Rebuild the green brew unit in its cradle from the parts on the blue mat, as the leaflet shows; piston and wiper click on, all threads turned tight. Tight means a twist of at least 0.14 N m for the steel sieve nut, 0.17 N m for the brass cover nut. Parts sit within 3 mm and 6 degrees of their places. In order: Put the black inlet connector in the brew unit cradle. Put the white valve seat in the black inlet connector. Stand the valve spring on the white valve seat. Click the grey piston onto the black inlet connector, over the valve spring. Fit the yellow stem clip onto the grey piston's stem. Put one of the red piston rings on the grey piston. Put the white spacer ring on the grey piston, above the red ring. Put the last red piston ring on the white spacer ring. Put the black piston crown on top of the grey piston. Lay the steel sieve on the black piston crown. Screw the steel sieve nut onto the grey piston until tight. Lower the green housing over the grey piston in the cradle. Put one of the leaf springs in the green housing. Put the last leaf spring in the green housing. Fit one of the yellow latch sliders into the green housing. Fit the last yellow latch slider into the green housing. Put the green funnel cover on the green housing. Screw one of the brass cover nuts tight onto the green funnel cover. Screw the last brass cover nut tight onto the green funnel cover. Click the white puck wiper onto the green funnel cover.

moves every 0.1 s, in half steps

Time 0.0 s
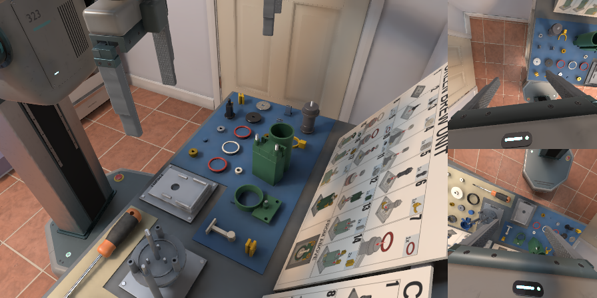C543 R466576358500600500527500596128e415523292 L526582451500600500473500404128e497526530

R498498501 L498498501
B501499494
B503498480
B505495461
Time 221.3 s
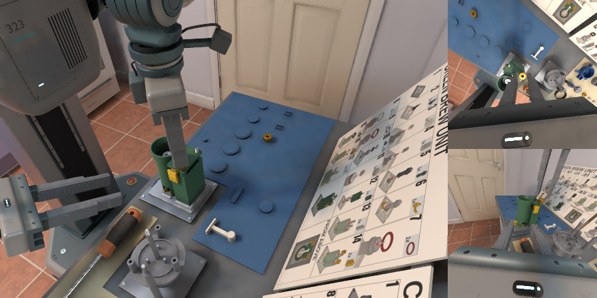C543 R444610344577534555558500419046e315566278 L475596348500600500523500403027e504528428

L499498504499360502500e487466501
L499498502498360501500
L499496504500360500500
L499496504500360500500
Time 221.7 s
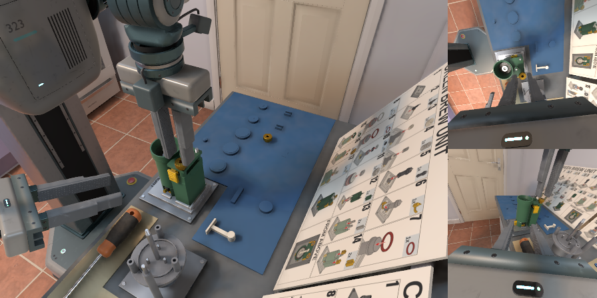C543 R444610344577534555558500419046e315566278 L475596348500600500591500459027e502521429

L499498504500360500500
L501498502498360499500
L499498502498360499500e476458497
L499496502498360499500
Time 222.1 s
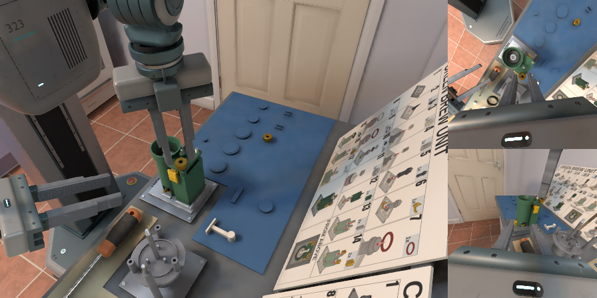C543 R444610344577534555558500419046e315566278 L475596348500600500593500537027e499515429

L499498504500360500500
L499498504500360500500
L499498504500360500500e465456492
L499498502500360500500
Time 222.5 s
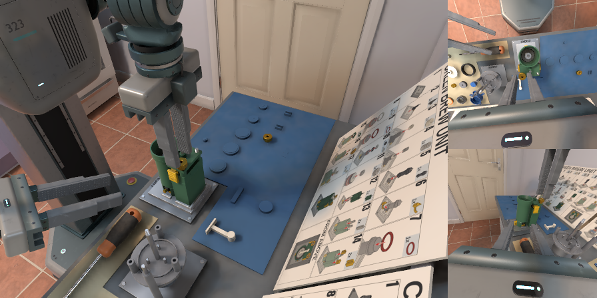C543 R444610344577534555558500419046e315566278 L475596348500600500537500593027e494508429

L499496502500360500500
L499496502500360500500
L499496504498360499500
L499500504498366499500
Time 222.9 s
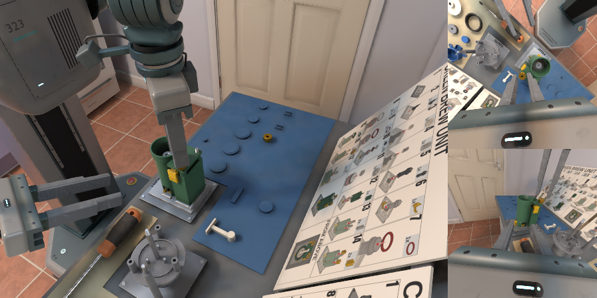C543 R444610344577534555558500419046e315566278 L475596348500600500459500591027e487500428

L499512504500404500500
L499524502500448500500
L499524502
hold
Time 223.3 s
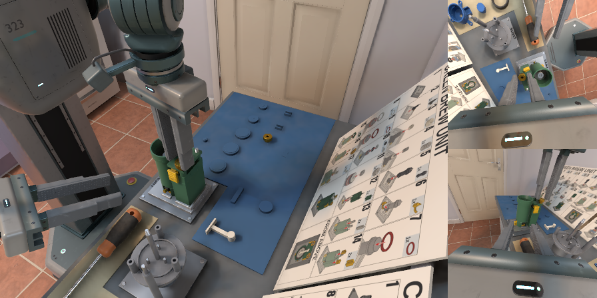C543 R444610344577534555558500419046e315566278 L475599348500600500425500566027e483497426

hold
L499498504500500500473
hold
hold
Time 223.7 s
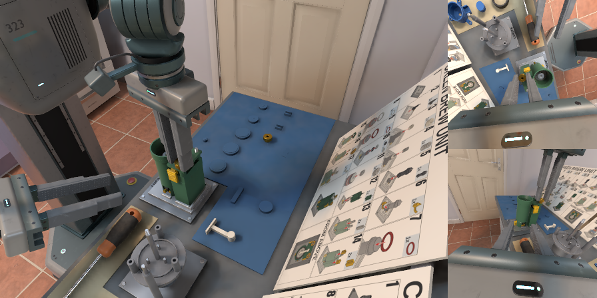C543 R444610344577534555558500419046e315566278 L475600348500600500425500566020e483497426

hold
hold
hold
L499498504500546500500
L499498504500590500500
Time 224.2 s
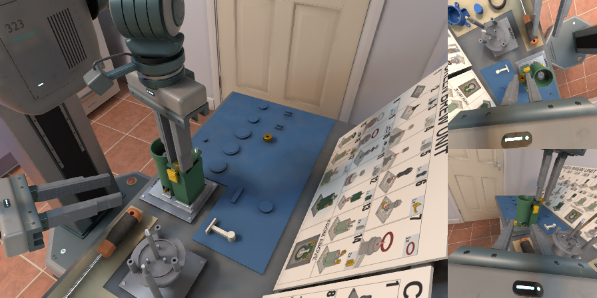C543 R444610344577534555558500419046e315566278 L475600348500600500433500574020e483498426

L499498504500626500500
L499498502500636500500e544548506
L499498502499640502500
L499498502500640500500
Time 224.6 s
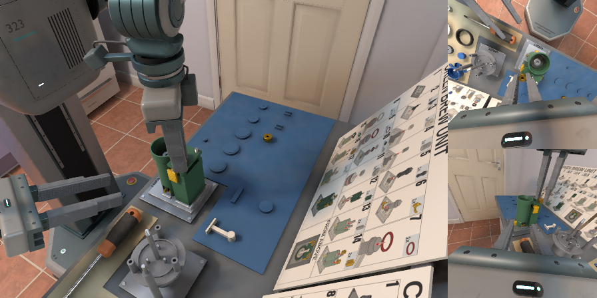C543 R444610344577534555558500419046e315566278 L475600348500600500504500600020e490505427

L499498504500640500500
L499498504500640500500
L499498504500640500500
L499498504500640500500e527546499
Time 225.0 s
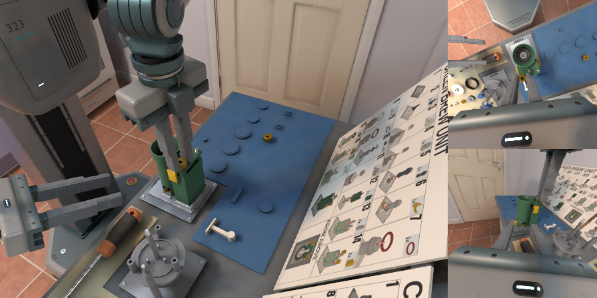C543 R444610344577534555558500419046e315566278 L475600348501600500575500566020e497513428

L499498504500640500500
L499498504500640500500
L499498504502640501500
L499498502502640501500
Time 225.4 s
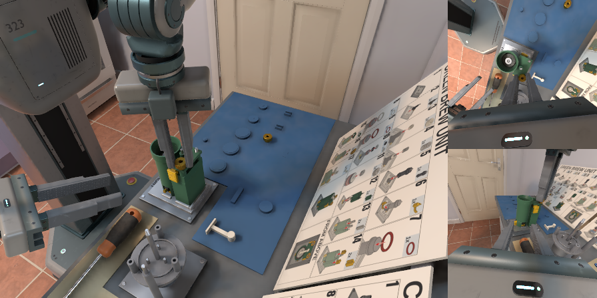C543 R444610344577534555558500419046e315566278 L475600348501600500600499492020e501520429

L499498502502640501500e512538493
L499498502500640500500
L499498504500640500500
L499498504500642500500
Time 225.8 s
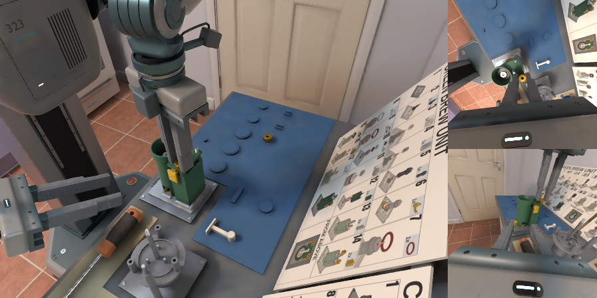C543 R444610344577534555558500419046e315566278 L475600348500600500564499423020e503526429

L499498504500642500500
L497498503500644500500
L497498503500644500500e506530493
L497498503502642501500
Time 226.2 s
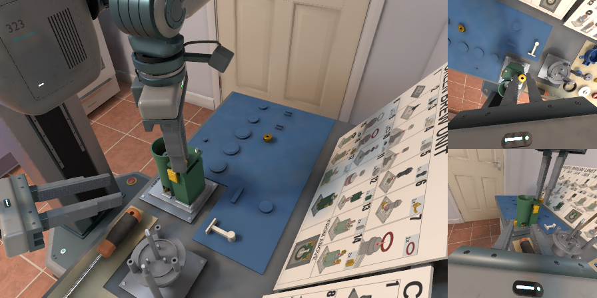C543 R444611344577534555558500419046e315566278 L475600348500600499498499400021e505532428

L499498504501642498500
L499498504501642498500
L499498504500642500500
L499498502500644500500
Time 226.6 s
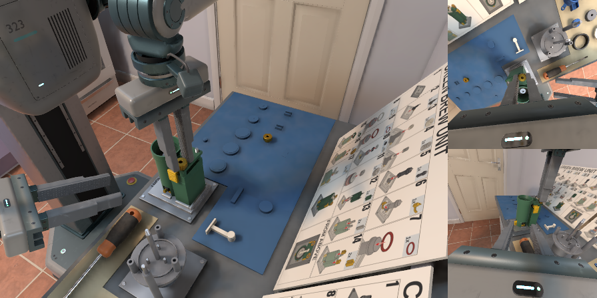C543 R444610344577534555558500419046e315566278 L475600348500600500420500440021e506536428

L499498502500642500500e502524492
L499498502500636500500
L499498504500598500500
L499498504500554500500
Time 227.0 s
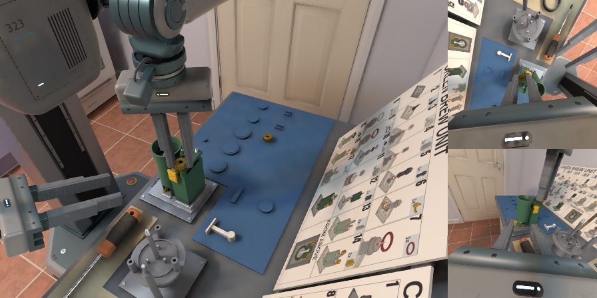C543 R444610344577534555558500419046e315566278 L475600348500600500400500500021e507540427

hold
hold
hold
hold
L499498502498502499510
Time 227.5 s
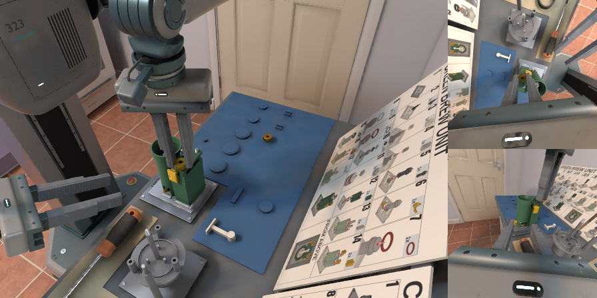C543 R444610344577534555558500419046e315566278 L475600348500600500400500509020e507540427

L499498502498502499507
hold
L499498504500500500500
L499486504
L499464504
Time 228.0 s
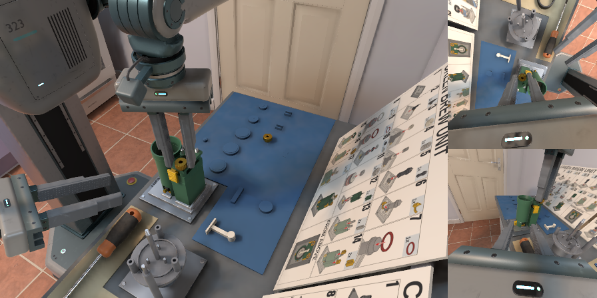C543 R444610344577534555558500419046e315566278 L475600348500600500400500509027e507540427

L507454512500484500500
L521466529500458500500
L539490546500430500506
L551510558500414500500e530494558
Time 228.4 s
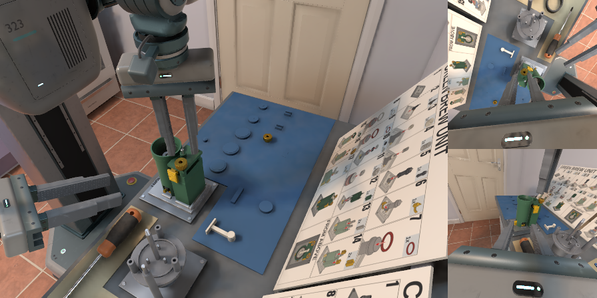C543 R444610344577534555558500419046e315566278 L478594351500600500400500490027e508536431

L556522561500406500500e532498565
L556526561500404500500e531498569
L554528560500404500500
L554526560500404500500
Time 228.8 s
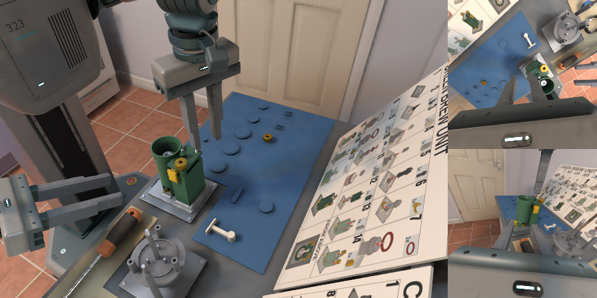C543 R444610344577534555558500419046e315566278 L487599361500600500420500440033e513536442

L553526562499404502500
L555526563499402502500
L555528563499402502500
L556528561500402500500
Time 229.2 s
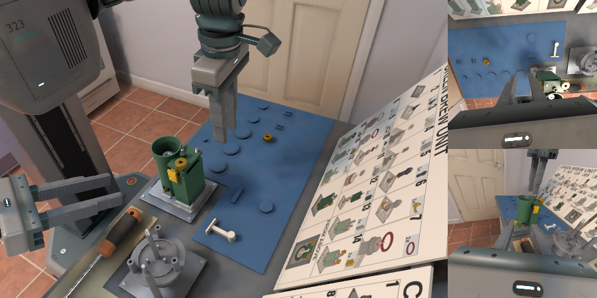C543 R444610344577534555558500419046e315566278 L496603371500600499464499407033e517537454

L553528562500404500500e516506562
L554528560500404500500e514506562
L554528560500404500500e512502563
L556528561500404500500
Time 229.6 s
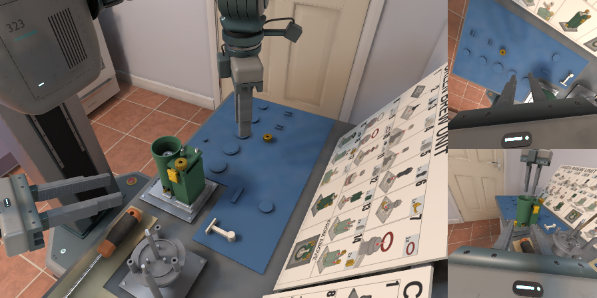C543 R444610344577534555558500419046e315566278 L504608380500600500512500401033e520538465

L555528563500404500500
L555526563500402500500
L554534560500404500500
L551548558500408500500
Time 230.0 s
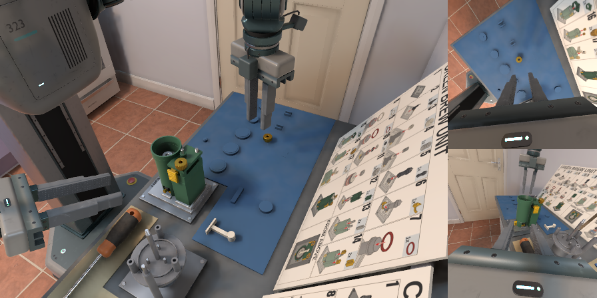C543 R444610344577534555558500419046e315566278 L515613391500600500569500427033e521540476

L542560549500424500500
L528564535500450500500
L514552518500474500500
hold
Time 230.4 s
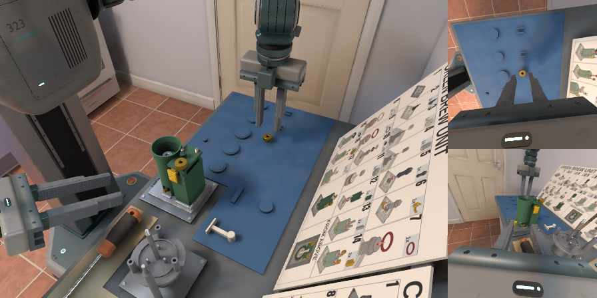C543 R444610344577534555558500419046e315566278 L520622397500600500589500454033e522545482

hold
L499500502
hold
hold
L499514502e501502498
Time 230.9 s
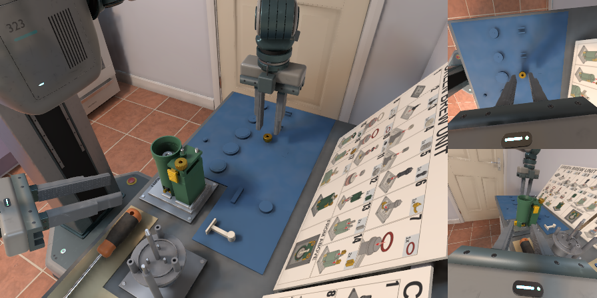C543 R444610344577534555558500419046e315566278 L520625397500600500590500456033e522546482

L499528502
L499536502
L499534504
hold
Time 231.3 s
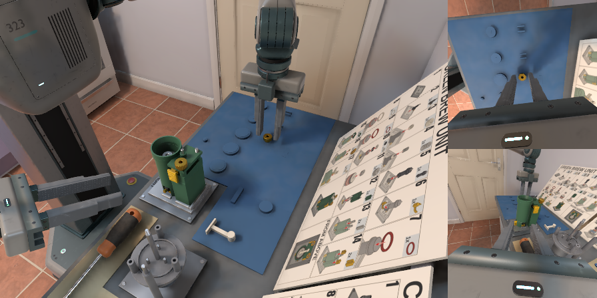C543 R444610344577534555558500419046e315566278 L521630397500600500590500456033e523548481

L497510503
hold
L499500502500500500481
hold
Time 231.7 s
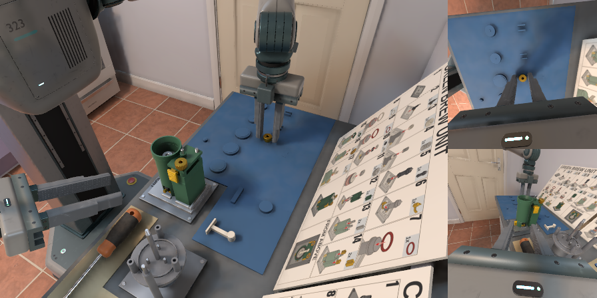C543 R444610344577534555558500419046e315566278 L520631397500600500590500456021e523549481

hold
L499498502
L499494502
L499476502498500499490
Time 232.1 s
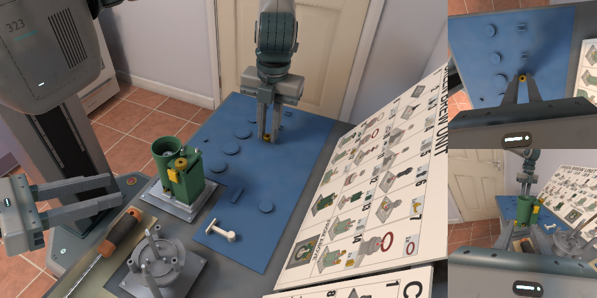C543 R444610344577534555558500419046e315566278 L520631397500600500590500456020e523549481

L496452499498494499500
L484438489500470500500
L470436475500442500500
L458446464502418501500e492458454
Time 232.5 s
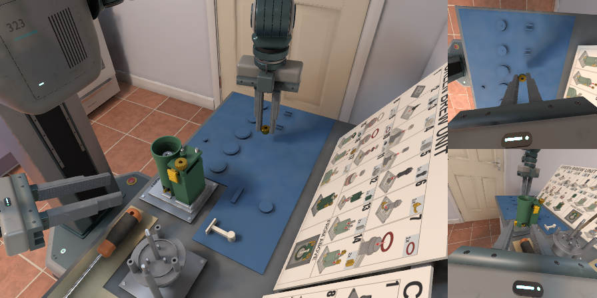C543 R444610344577534555558500419046e315566278 L519623396500600500595500469020e522544480

L452454456500404500500e490458447
L451460453500400500500e488460445
L450462455500398500500e487462449
L450460455500398500500
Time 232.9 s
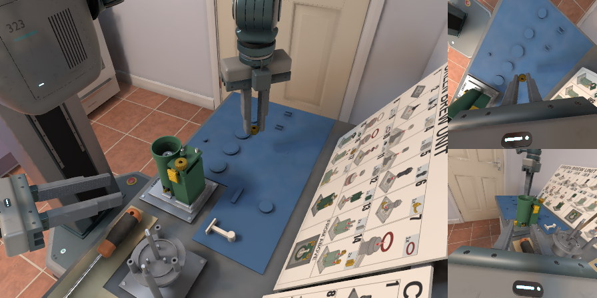C543 R444610344577534555558500419046e315566278 L510615387500600500595500531020e520537472

L450460455500398500500
L450460455498398499500
L448462455498398499500
L448462455498398501500e475454447
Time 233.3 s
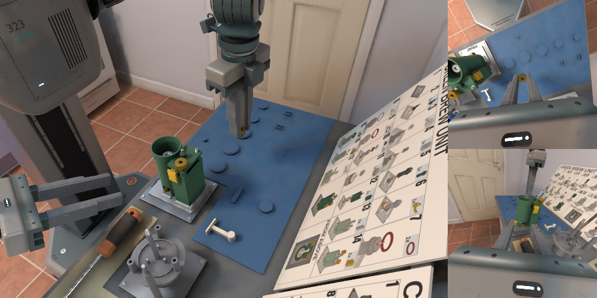C543 R444610344577534555558500419046e315566278 L503610380501600500567500574020e518531463

L448462455499398502500
L450460455499398502500
L450460455500396500500
L450460455500396500500
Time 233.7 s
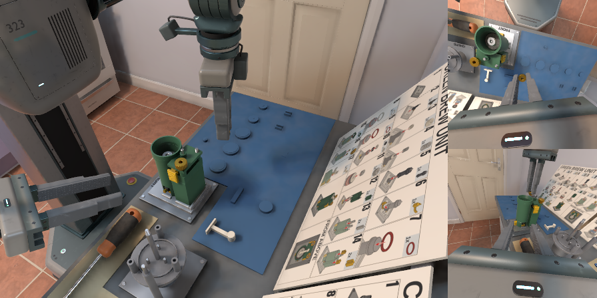C543 R444610344577534555558500419046e315566278 L494604372500600500515500599020e513522454

L450460455500398500500
L450460455500398500500
L450462455498400499500
L453472460498406499500
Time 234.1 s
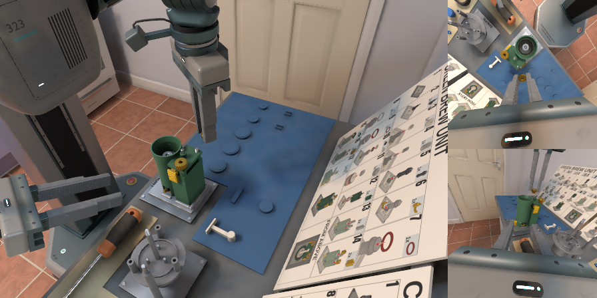C543 R444610344577534555558500419046e315566278 L485597363500600500451500587020e506514445

L460484466498420499500
L473492478499446502500
hold
hold
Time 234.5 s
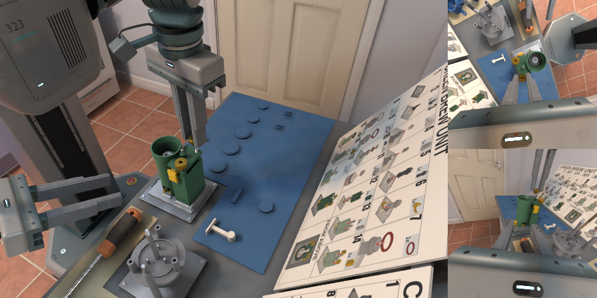C543 R444610344577534555558500419046e315566278 L481596358500600500427500569020e501510440

L499498502500498500500
hold
hold
L499506502
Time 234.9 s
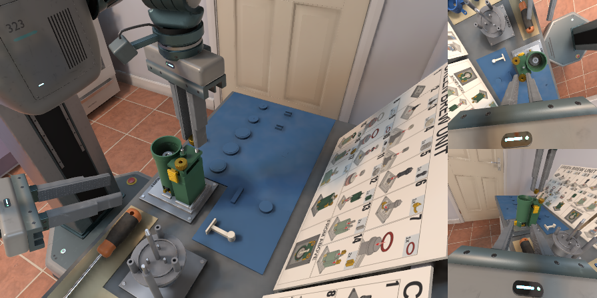C543 R444610344577534555558500419046e315566278 L481596358500600500427500568020e501510439

L501512502
L501518502
L501518502
hold
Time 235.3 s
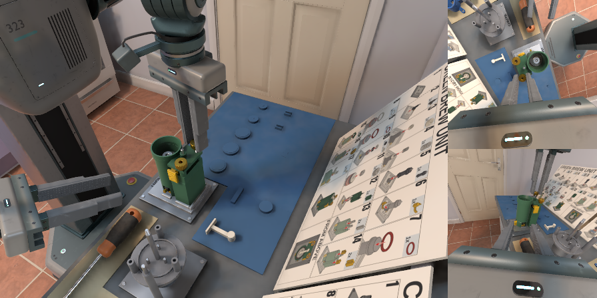C543 R444610344577534555558500419046e315566278 L481599358500600500427500568020e501511439

hold
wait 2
L499500504
L499500504500506500500
L499500504500544500500
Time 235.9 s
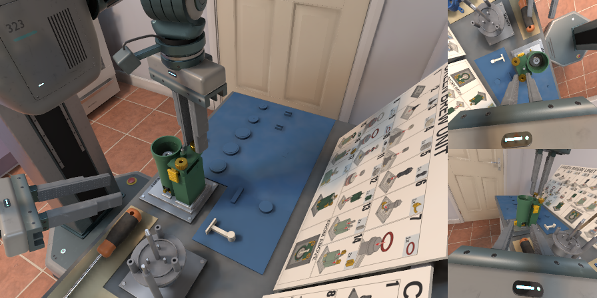C543 R444610344577534555558500419046e315566278 L481599358500600500427500568020e502511439

L499498502499588498500
L499498502498622499500
L499498502498636499500e521540500
L501498502500638500500
